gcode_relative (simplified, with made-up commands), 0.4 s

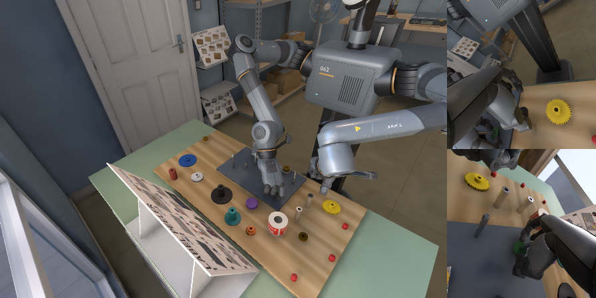R 575 21 29, 0 -6 -100, 60 80 -5, 14, tips 17 25 108, 26 66 109, 6 45 64, -14 43 56. L 489 144 93, 0 0 -100, 83 56 0, 19, tips 17 -20 108, 26 -68 109, 6 -44 75, -13 -41 66. Base. Camera 1032 288 662, -52 -57 -64, -70 71 -6

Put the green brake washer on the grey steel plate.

T1 G91 G1 X0.1 Y0.2 Z-4.6 A0.0 B0.0 C0.0 S0.0
T2 G91 G1 X0.5 Y14.3 Z-13.5 A0.0 B0.1 C4.2 S18.5
T2 M100 (thumb) -0.3 -2.9 -0.3
